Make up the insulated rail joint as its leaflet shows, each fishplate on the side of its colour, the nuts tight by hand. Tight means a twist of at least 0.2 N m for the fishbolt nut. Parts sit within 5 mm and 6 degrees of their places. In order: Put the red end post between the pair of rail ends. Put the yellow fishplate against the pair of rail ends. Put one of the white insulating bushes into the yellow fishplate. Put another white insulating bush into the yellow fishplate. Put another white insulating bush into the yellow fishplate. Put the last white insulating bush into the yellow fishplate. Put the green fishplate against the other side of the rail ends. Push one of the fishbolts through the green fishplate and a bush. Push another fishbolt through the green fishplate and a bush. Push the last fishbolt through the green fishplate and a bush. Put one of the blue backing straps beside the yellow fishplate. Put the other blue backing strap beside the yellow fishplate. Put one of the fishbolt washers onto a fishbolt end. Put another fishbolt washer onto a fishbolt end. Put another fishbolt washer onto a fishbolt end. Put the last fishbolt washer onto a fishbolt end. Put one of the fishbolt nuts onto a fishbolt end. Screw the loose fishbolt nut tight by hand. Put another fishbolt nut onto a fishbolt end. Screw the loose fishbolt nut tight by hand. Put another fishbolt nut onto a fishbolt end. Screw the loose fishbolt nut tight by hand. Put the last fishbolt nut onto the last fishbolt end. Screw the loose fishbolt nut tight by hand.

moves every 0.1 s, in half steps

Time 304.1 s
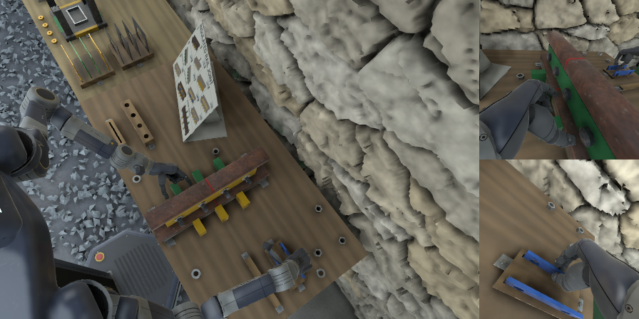C566 R572811288500600500583500555000t515539624i523555626m506555625r490540558l479540552e482754237 L463797350539571441417500445058t515503624i515403625m506457574r490460566l479461559e356732397

Rr500501499l500501499
hold
hold
Rr500501499l500501499e509490489
R498496500e516480476
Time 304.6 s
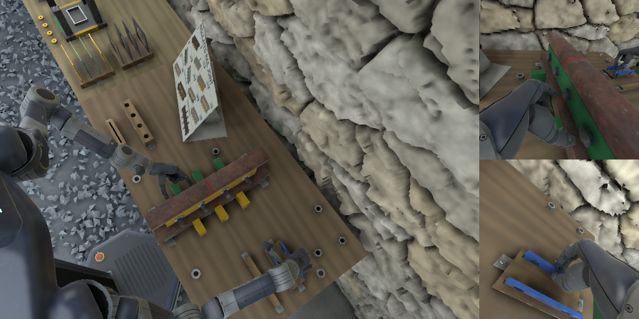C566 R572811288500600500583500555000t515539624i523555626m506555625r490542556l478542551e483754236 L463797350539571441417500445058t515503624i515403625m506457574r490460566l479461559e356732397

Re521474472
Rt503523490r499501499e521472472
Re524470474
Re524468476
